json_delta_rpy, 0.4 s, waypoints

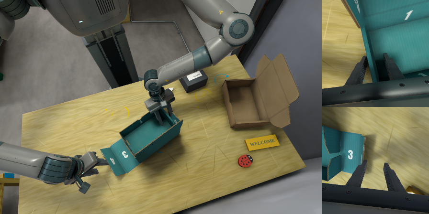R 569 -270 57, -3 18 -98, 16 -97 -18, 50. L 497 90 18, 36 2 -93, 8 -100 1, 49. Base. Camera 769 -34 836, -39 15 -91, 45 89 -5

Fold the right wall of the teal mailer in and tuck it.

{"right": {"position": {"x": -5.1, "y": 36.7, "z": 27.6}, "rotation": {"roll": 4.9, "pitch": 0.7, "yaw": -0.2}}, "left": {"position": {"x": -2.6, "y": 0.5, "z": -18.6}, "rotation": {"roll": 2.1, "pitch": 0.5, "yaw": -0.3}, "grip": 0.39}, "base": {"forward": 0.2, "left": -0.1, "turn_left": -0.1}}
